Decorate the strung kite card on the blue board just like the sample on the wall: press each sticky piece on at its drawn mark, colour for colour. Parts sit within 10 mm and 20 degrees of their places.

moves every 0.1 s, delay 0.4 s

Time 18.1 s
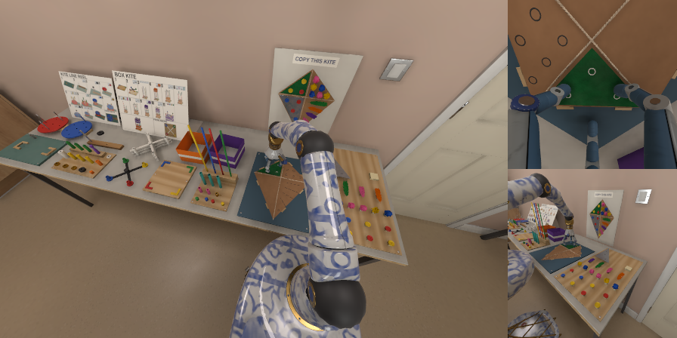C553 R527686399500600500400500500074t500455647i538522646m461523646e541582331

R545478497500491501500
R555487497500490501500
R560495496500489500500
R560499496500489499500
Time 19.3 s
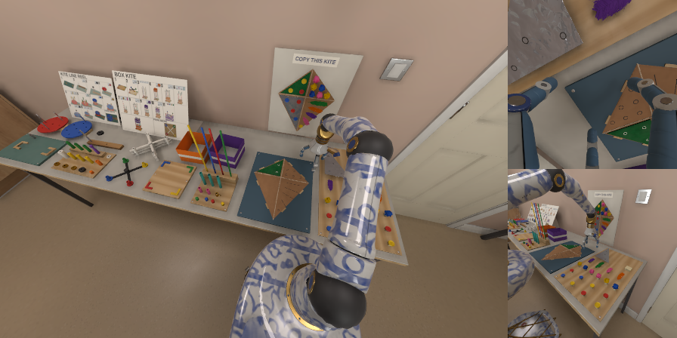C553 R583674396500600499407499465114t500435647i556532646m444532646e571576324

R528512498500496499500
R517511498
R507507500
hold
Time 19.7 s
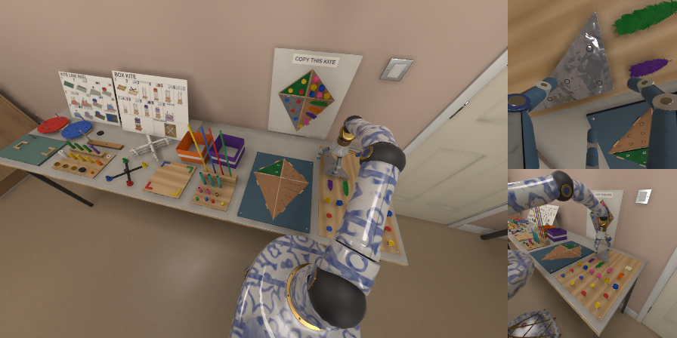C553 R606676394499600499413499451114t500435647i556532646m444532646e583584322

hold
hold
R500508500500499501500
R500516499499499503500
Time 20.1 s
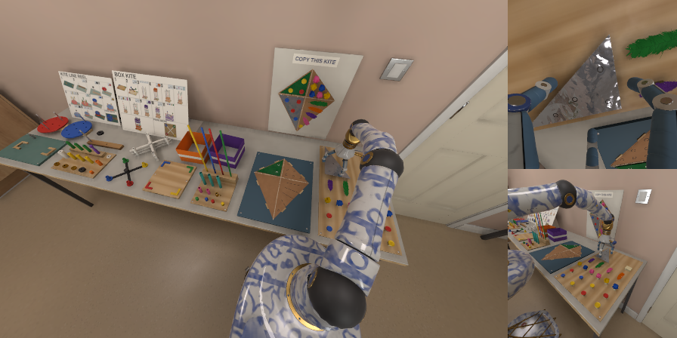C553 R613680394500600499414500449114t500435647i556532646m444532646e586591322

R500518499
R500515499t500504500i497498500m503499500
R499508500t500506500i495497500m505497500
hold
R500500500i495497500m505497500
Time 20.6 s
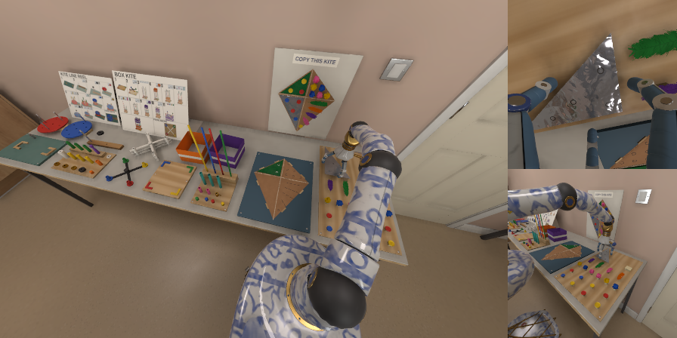C553 R613683394498600499414498448114t500435647i556532646m444532646e587594323

Ri495497500m505497500
Rt500501500i495497500m505497500
Rt500502500i495497500m505497500
Rt500503500i499500500m501500500
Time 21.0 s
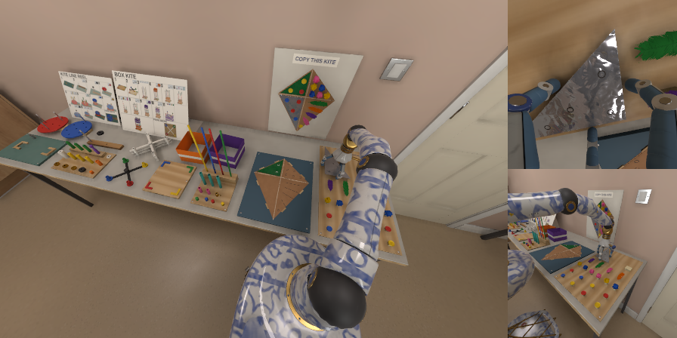C553 R613687394498600498414497448105t500440647i553530646m447530646e587596323

Rt500504500
Rt500501500i497498500m503498500
Ri496498500
Rm504497500
R500498500m503498500
R500490500501500499500
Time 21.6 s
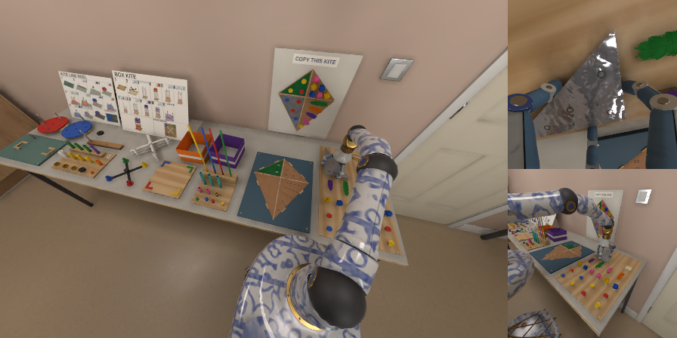C553 R613687394498600499414497448098t500442647i549528646m451529646e587596323

R500482500501500497500
R500480499i498498500
R500483500
R500490500
hold
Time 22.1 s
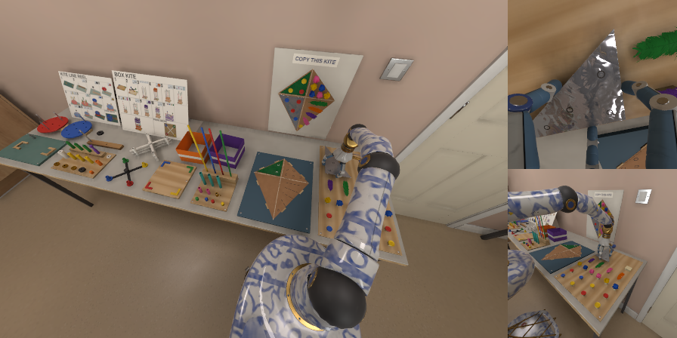C553 R613685394499600499414499448097t500441647i548528646m451528646e587595323

hold
hold
R490499497501504500500
R480499495501511500500
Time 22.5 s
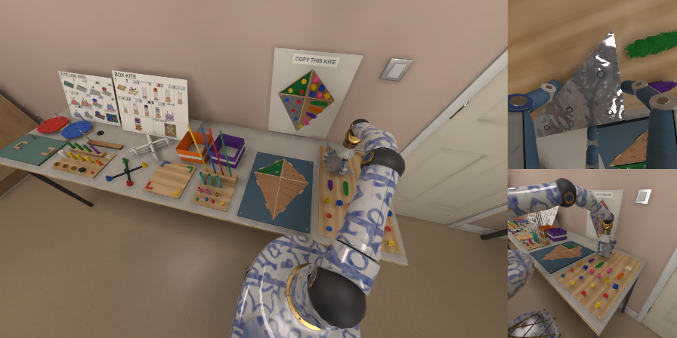C553 R613679394500600499414500448098t500441647i548527646m451528646e586589322

R473499493500521500500
R470500493499529500500e481478500
R468500492499532500500e478479502
R468500492500533501500e478480501
R468500491500533501500
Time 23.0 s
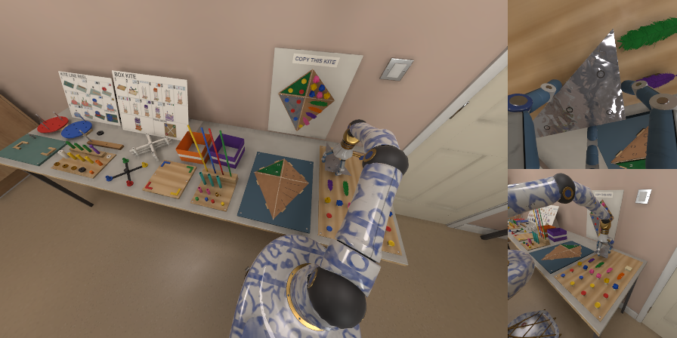C553 R609679393500600500411501455098t500441647i548527646m452528646e585585321

R468500491499533500500
R468499492499533500500
R469499492499533501500
R469500492499533501500i497500500
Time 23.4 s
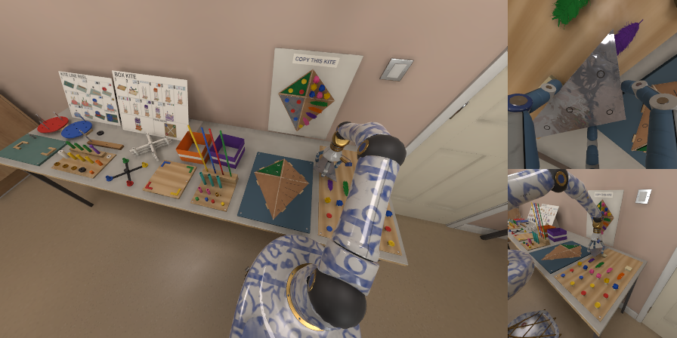C553 R595679389500600501400500500098t500441647i548527646m451528646e576576321

R469500492499533500500
R468499492500533500500
R468500491500533500500
R469500491499533500500
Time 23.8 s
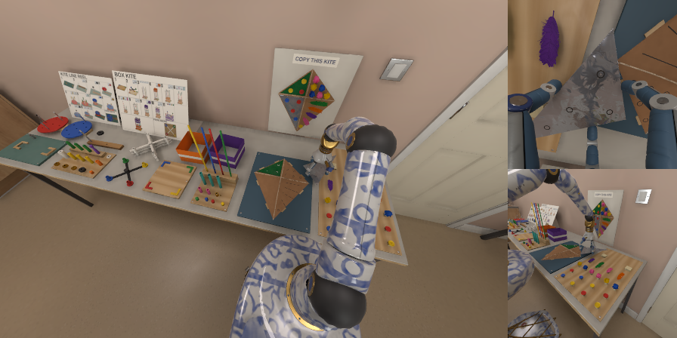C553 R581679386500600500412500548098t500441647i548527646m452528646e566569321

R469500492499533500500
R469500492499532500500
R468500492499533501500
R468500492500533500500
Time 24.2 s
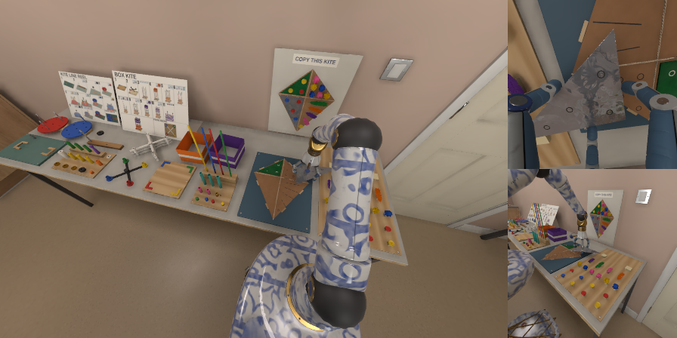C553 R568679382500600501446500584098t500441647i548528646m451528646e555564321

R468500491500533500500i498498500
R468499491500533500500
R469500492500533500500
R469500492499533500500
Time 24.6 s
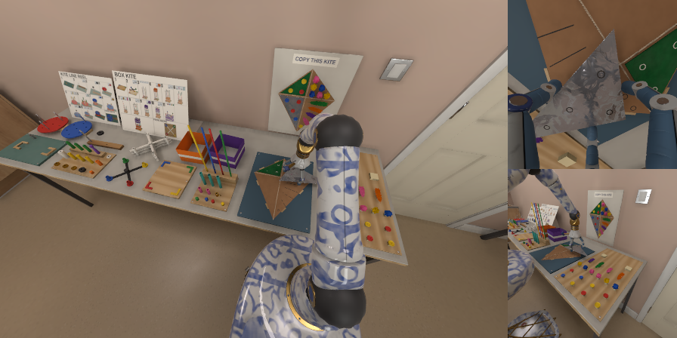C553 R554679379500600500493500600098t500441647i548528646m451528646e543562320

R469500492499533500500
R469501492500533500500
R470502492500531500500
R475503493500521500500
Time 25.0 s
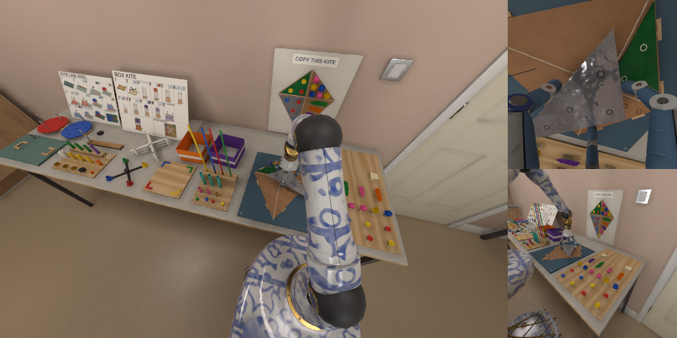C553 R540679375500600500542500591098t500441647i548527646m451528646e531560317

R482504495500510500500
R491503497500504500500
hold
R500500500
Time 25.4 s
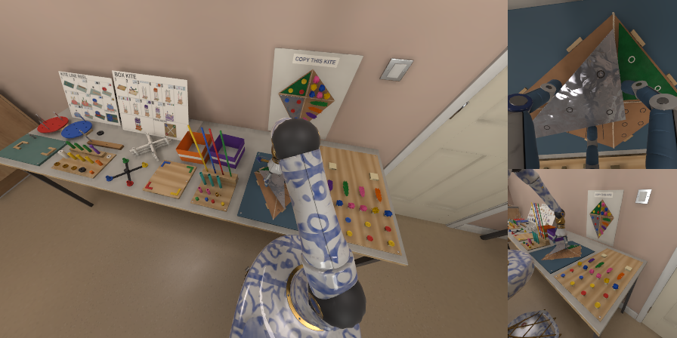C553 R527679372500600500580500560098t500441647i548527646m451528646e520560314

hold
R500501500
R502506500
R504511501500501500500i498499500m502498500
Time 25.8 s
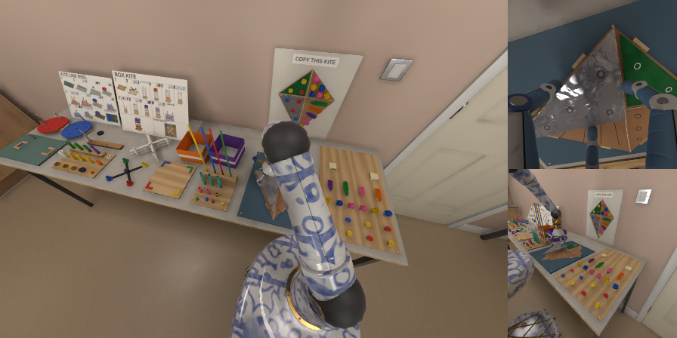C553 R522681370500600500586500552098t500441647i548527646m451528646e516561313

R503512501t500501500i499500500m501499500
R501510500t500499500i501500500m499500500
Rt500498500i501501500m499501500
R500501500t500497500i502501500m498501500
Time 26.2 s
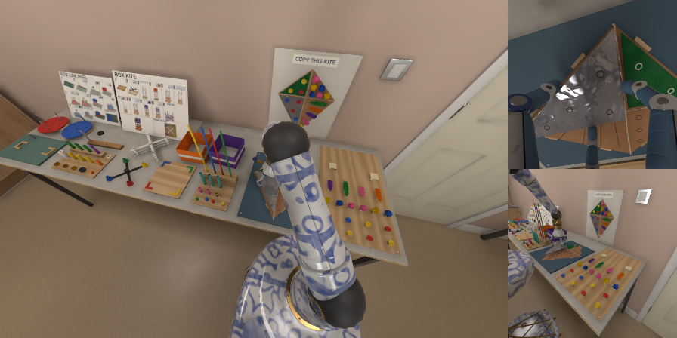C553 R522683371500600500585500552098t500441647i548527646m451528646e516561314

Rt500497500i503502500m498502500
Rt500495500i506504500m495503500
Rt500498500i505503500
hold
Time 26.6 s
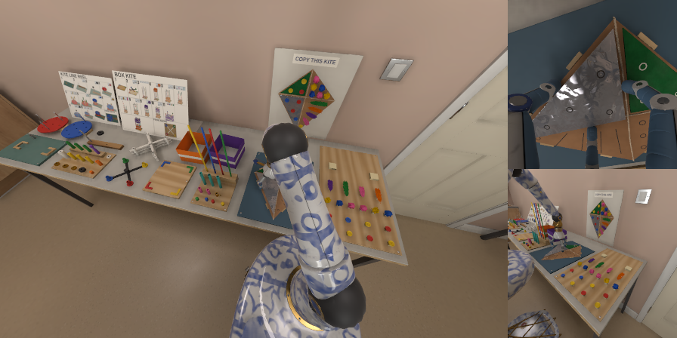C553 R523686371500600500586500551100t500440647i549528646m450528646e516564316

Rt500507500i497498500m503499500
R499498499i495498501m505498501e496500498
R497496498t500509500i491495501m509495501
R491496494t500502500i497499500m502499500
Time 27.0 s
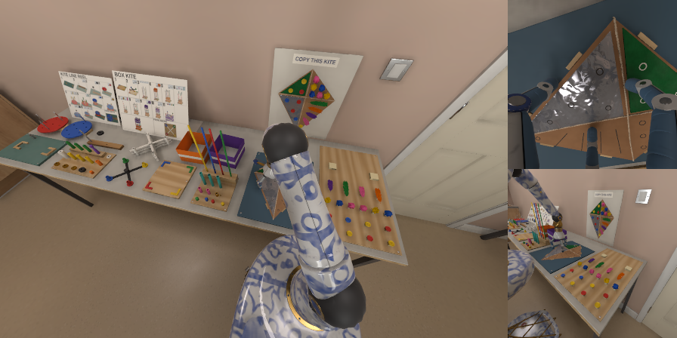C553 R523686371500600500586500551110t500436647i554531646m446531646e516564316

R485498490i497498500m503498500
R486501492t500496500i501501500m498501500
R493504496t500498500i499499500m501499500
R498505498t500501500i501501500m499501500
R499504499t500501500
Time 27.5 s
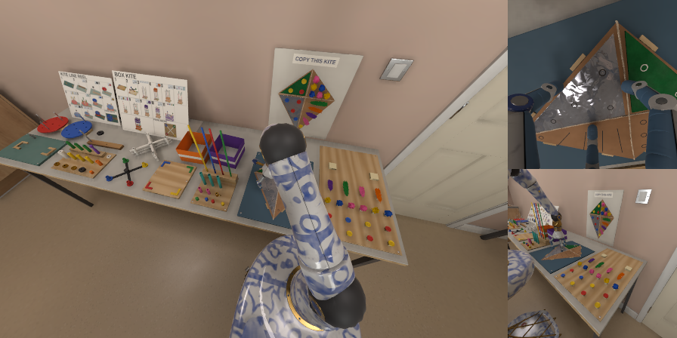C553 R521685370500600500586500551095t500444647i548528647m452528647e514563314

R500502500t500501500
Ri502500500m499500500
Rm498500500
hold
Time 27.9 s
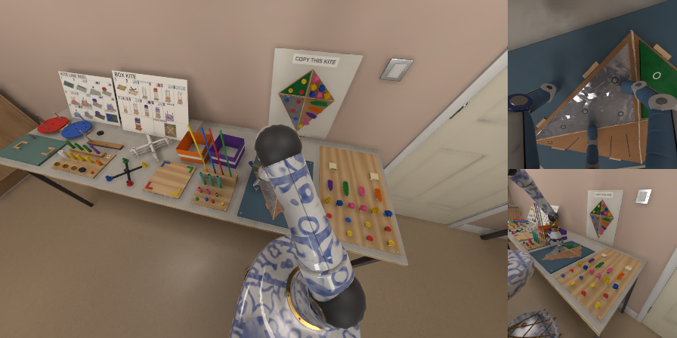C553 R517686367500600500586500551097t500442647i548528647m452528647e512563313

R501501500t500503500i499499500m501499500
R503494500500499501500t500508500i493496500m507496500
R508486500500497501500t500512500i490494500m510494500
R518477499500488500500t500510500i490494500m510494500
R528473499500478500500t500510500i490494500m510494500
R538479498500472500500t500511500i490494500m510494500
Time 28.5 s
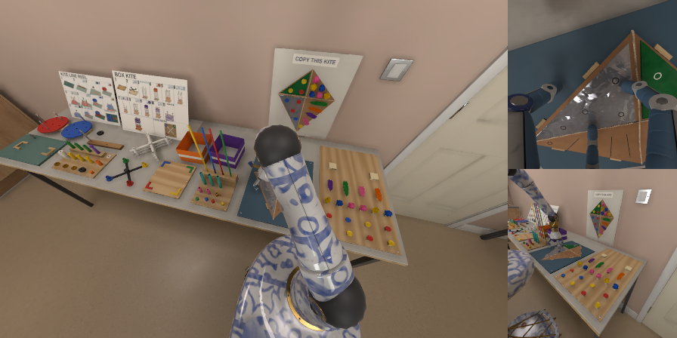C553 R517686367501600500586499551097t500443647i548528647m452528647e512563313

R544488498500470500500t500512500i489494500m510494500
R546495498499469500500t500502499i497499499m503499499
R546498498499468500500t500506498i492496498m508496498
R546500498500468500500t500504500i497498500m503498500
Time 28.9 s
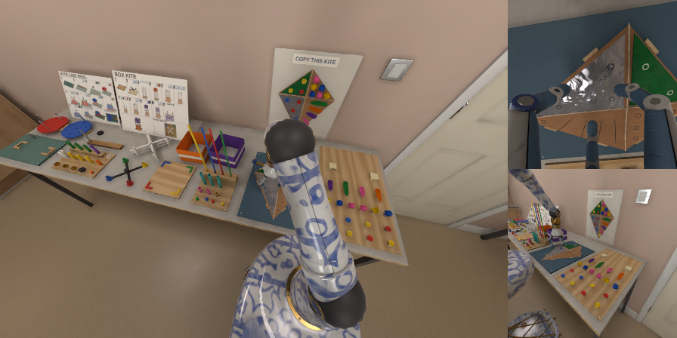C553 R524678367500600501575500566072t500455647i538522647m462522647e519557310

R547500498501469500500t500504500i496498500m503498500
R547500498500469499500t500505500i494496499m506497499
R547500498500468499500t500499500i501500500m499500500
R546500498500468500500t500503499i497498499m503498499
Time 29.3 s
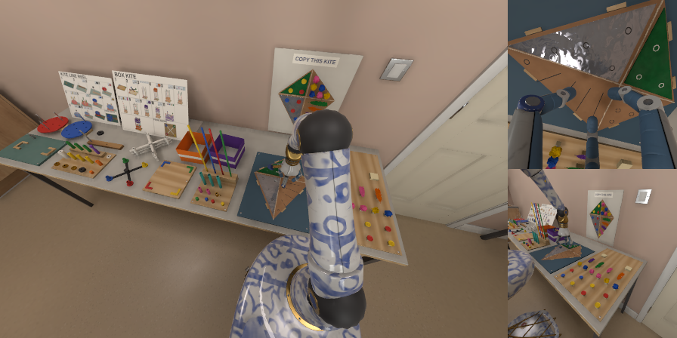C553 R544675366500600500537500593054t500464646i530517646m470517646e534553311

R547499498500468500500t500499500i503502501m498501501
R547499497500469500500t500500501
R546500498501469500500t500499501
R546500498501468500500
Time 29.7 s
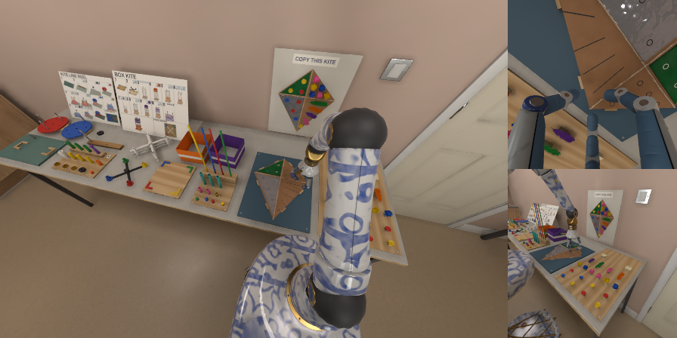C553 R564675365500600500491500600042t500470646i524514645m475514645e549553312

R546500498500468500500e529508496
R546500498500468499500
R546501498501469499500
R544504498501471500500
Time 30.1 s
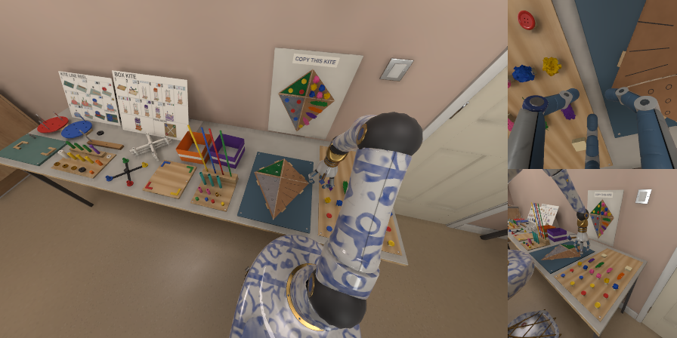C553 R584675364500600500446500584045t500469647i526515646m474515646e564554310

R540508498501474500500
R529511499500482499500
R518511499500492499500
R508507499
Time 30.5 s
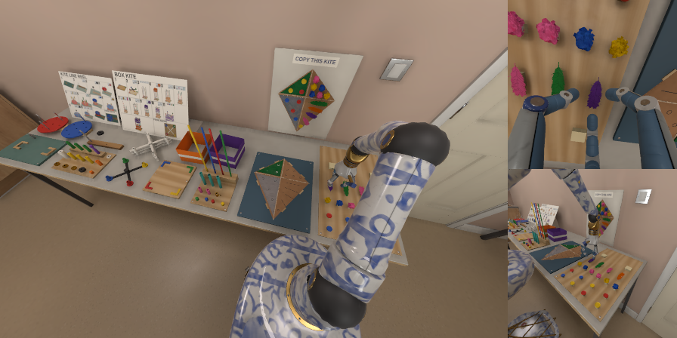C553 R605675363500600500413500550046t500469647i527516646m474515646e578559308

R503502499501500500500
hold
R499499500500500500500
hold
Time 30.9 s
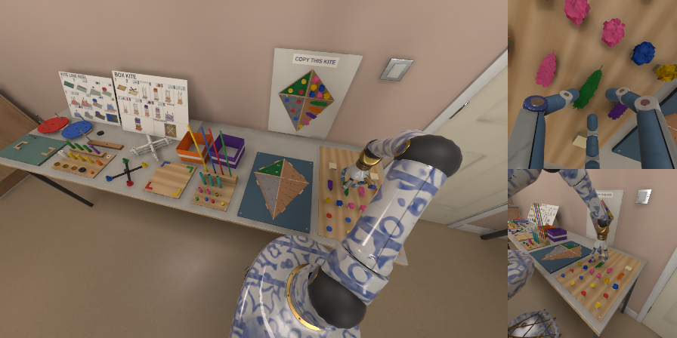C553 R618679362500600500403500525046t500469647i527516646m474515646e587565307

R500501500
R500508500500499500500
R499515500500498500500
R499517500500498500500
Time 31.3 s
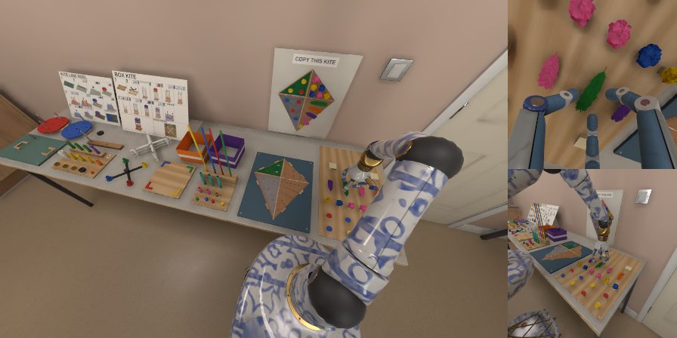C553 R618680362500600500403500524046t500469647i527516646m474515646e588565307

R500515499t500502500i499499500m501499500
R500509499t500505500i496498500m504498500
Rt500505500
R500500500t500505500i496498500m504498500
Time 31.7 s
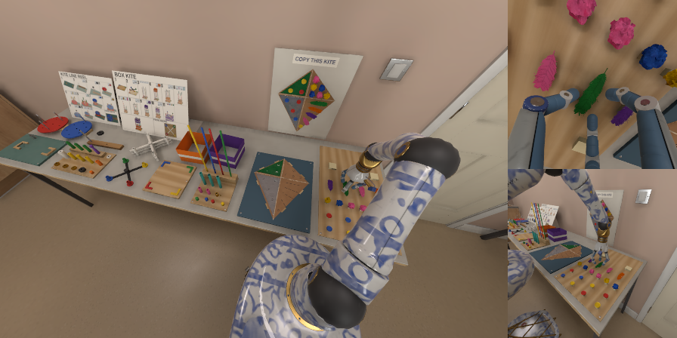C553 R618683362500600500403500523046t500469647i527516646m474515646e589567308

Rt500505500i496498500m504498500
Rt500501500i496498500m504498500
Ri496497500m504498500
Ri499499500m499500500
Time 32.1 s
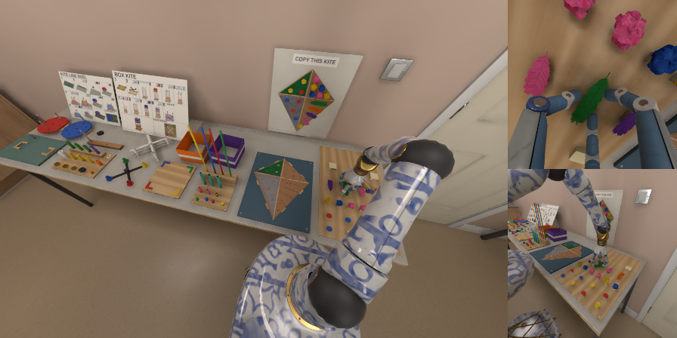C553 R618687362500600500402500522039t500473647i524514646m476514646e589570309

Rt500506498i497498498m503498498
Rt500510497i493496497m507495497
Rt500512496i490494495m511493495
hold
R500499500i492493496
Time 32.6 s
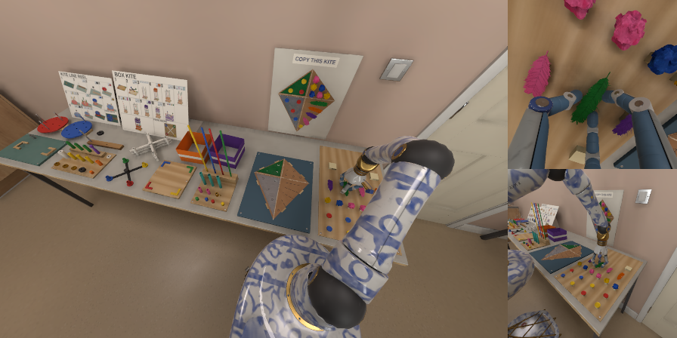C553 R618687362500600500402500522033t500474647i521512647m480512647e590570309

R500493500i493493497m507492496
R500485500i494493497
R500483500
R500485500
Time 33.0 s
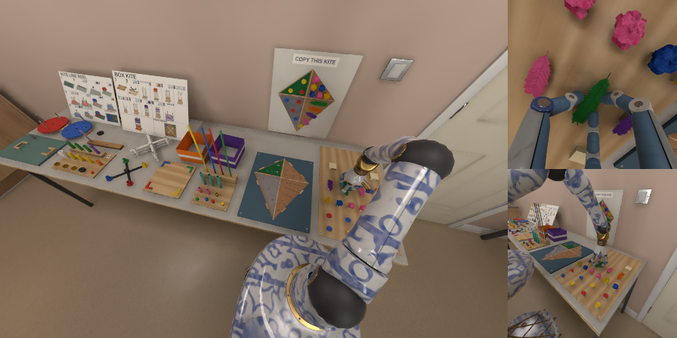C553 R618687362500600500402500522029t500477647i518512645m482512646e589570309

R499492500
R500497500
hold
Ri494493497m506491496
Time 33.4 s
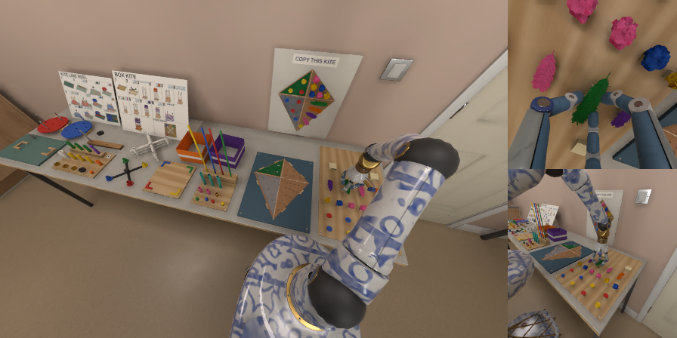C553 R618682362500600500402500522028t500476647i518512645m482512646e589567308

R499499500
R494494501500503500500
R486489502500508500500
R475489504500516500500
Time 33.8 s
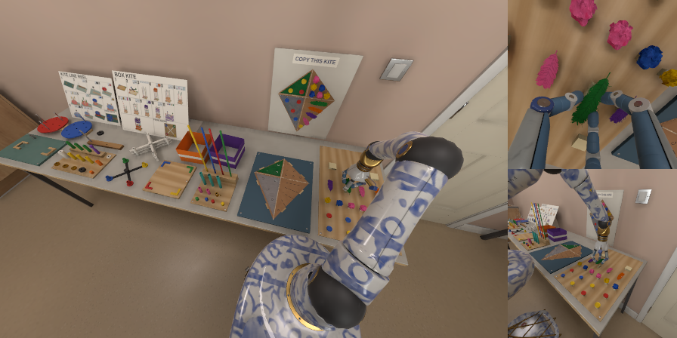C553 R618680362500600500402500522028t500476647i518512645m482512646e588566307

R465491505500525500500
R459495506499529500500
R457498506499531500500i495492497m506492497
R457499506500531500500
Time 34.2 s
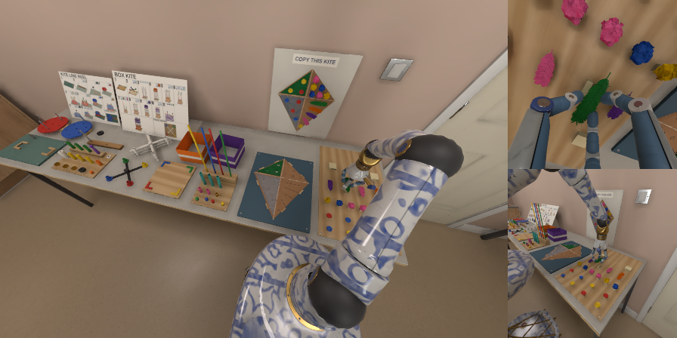C553 R615678362500600500404500527029t500476647i518512645m482511646e586563307

R456500506500531501500
R456500506499531501500
R456500506499531500500
R457500507500531500500
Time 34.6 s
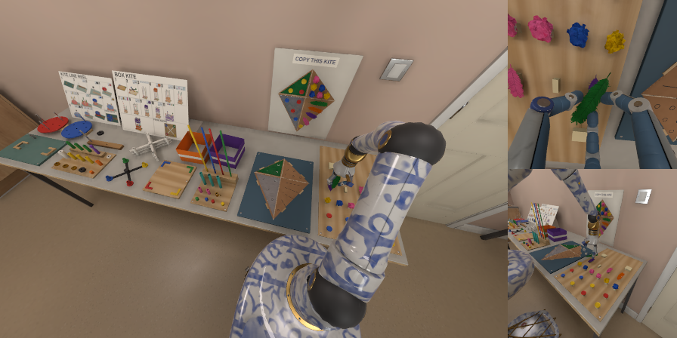C553 R599675365500600500423500564029t500476647i518511645m482511646e574558310

R457501506500531501500i496493498
R458505506500531501500
R459510506500530500500
R467517505500525500500
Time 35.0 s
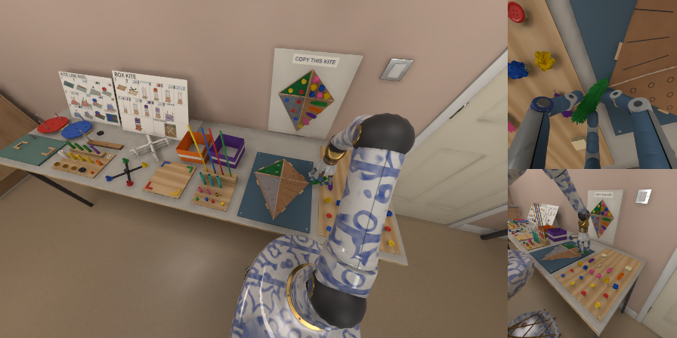C553 R580676367500600500460500592029t500476647i518511645m482511646e560556313

R477522503499518500500t500509497i496494498m505494498e479514512
R488519502500510500500t500503499i499498499m502497499
R495512501t500499500i501500500m499500500
R499506499t500499500i501501500m499500500
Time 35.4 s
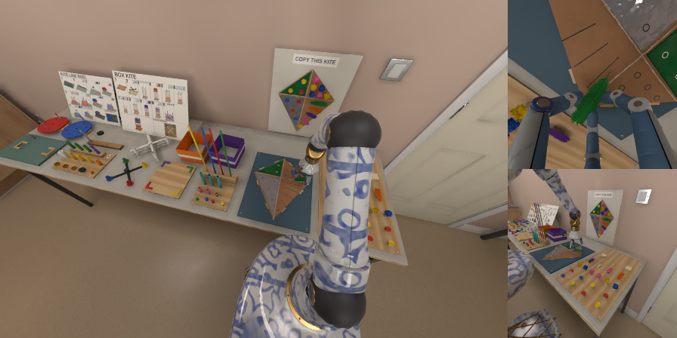C553 R561678370500600500505500600029t500476647i519511646m482511646e547557316

R500502500t500499500i502501500m498501500
Rt500498500i502501500m498501500
Rt500497500i503501500m497501500
Ri502501500
